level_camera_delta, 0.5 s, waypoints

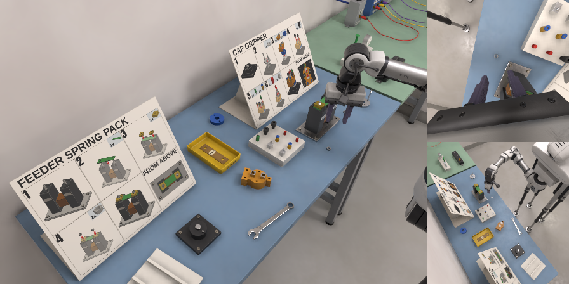R 403 734 874, 0 100 0, -98 0 18, 43. Base. Camera 1736, 0 69 72, 100 0 0

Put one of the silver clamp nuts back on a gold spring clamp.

R497582480500473500500
